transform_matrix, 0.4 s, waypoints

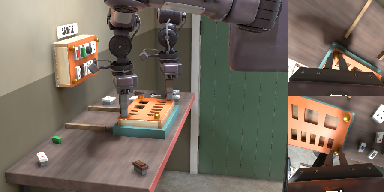R 344 -95 73, 0 0 -100, 35 -94 0, 17. L 448 102 72, 0 0 -100, 45 -89 0, 17. Base. Camera 98 1119 432, 26 -93 -28, -96 -26 -3
right matrix: 0.936 0.353 -0.004 0.344 0.353 -0.936 -0.001 -0.095 -0.004 0.000 -1.000 0.073; gripper: 0.017
left matrix: 0.894 0.447 -0.001 0.448 0.447 -0.894 -0.002 0.102 -0.002 0.001 -1.000 0.072; gripper: 0.017
base: 0.000 0.000 0.000

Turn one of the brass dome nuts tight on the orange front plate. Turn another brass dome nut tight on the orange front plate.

right matrix: 0.941 -0.340 -0.005 0.344 -0.340 -0.941 0.002 -0.095 -0.005 0.000 -1.000 0.070; gripper: 0.014
left matrix: 0.971 -0.239 0.004 0.448 -0.239 -0.971 0.002 0.103 0.003 -0.003 -1.000 0.069; gripper: 0.014
base: 0.000 -0.001 0.000
